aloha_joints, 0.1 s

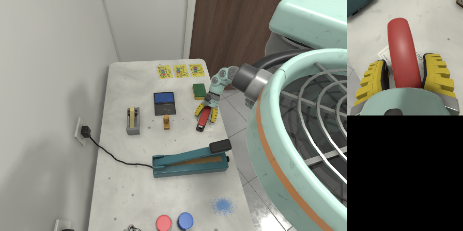R joints 7 0 29 19 96 -35 60, 424 -49 25, -16 67 -73, 98 22 -1, 58. Torso joints 621. Camera 241 464 797, 33 -45 -83, -78 -63 3
[0.116, -0.002, 0.515, 0.326, 1.684, -0.613, 1.045, 0.67, 0.621]

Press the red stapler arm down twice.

[0.146, -0.001, 0.525, 0.338, 1.708, -0.619, 1.075, 0.66, 0.621]
